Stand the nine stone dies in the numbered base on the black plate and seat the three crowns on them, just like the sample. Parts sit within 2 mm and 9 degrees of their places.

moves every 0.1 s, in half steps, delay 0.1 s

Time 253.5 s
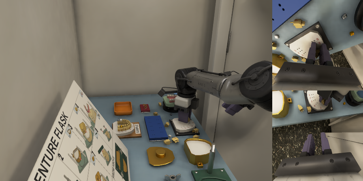C523 R585596442444582513493480598021e692564444 L549614454501600501559499581014e581547381

L494506499498502501500
L497506499498506501500
hold
L498504501501500502500
L500504500501494502500
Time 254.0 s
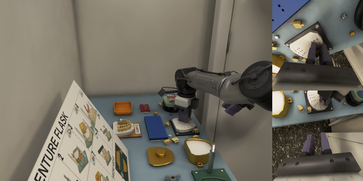C523 R585596442444582513493480598021e692564444 L549614454501600501560499580014e581547382

L500506500501494502500
L503506501500500500500
L503506501500506500500
L504506500500506500500
L505506497500502500500
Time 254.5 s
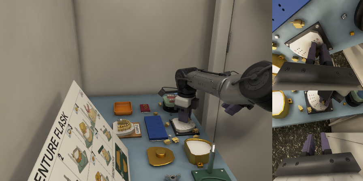C523 R585596442444581513493480598021e692564444 L549614454500600501560499580014e581548381

L505506497500496500500
L507506496500492500500
L506508494500496500500
L505508492499504498500
L506508491499508498500
